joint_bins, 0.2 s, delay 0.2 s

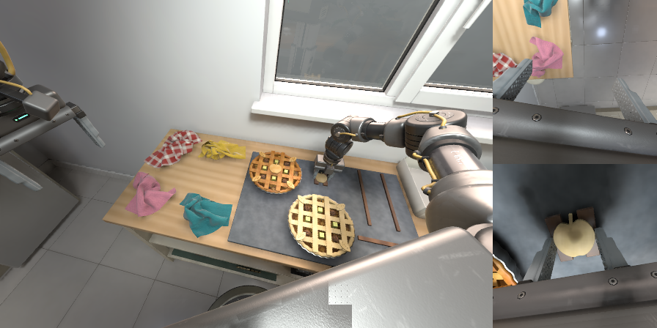R joints 74 50 -109 68 -57 1 -41, 516 -499 32, 0 0 -100, -48 -88 0, 54. L joints 141 33 -118 119 -72 38 -143, 438 239 469, 1 0 -100, -70 71 0, 110. Torso joints 821. Base. Head -16 50. Camera 124 -21 732, 62 -18 -77, -28 -96 0

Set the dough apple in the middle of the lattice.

130 129 128 130 126 128 129 112 128 128 128 128 128 128 128 255 128 128 128 128 128 128
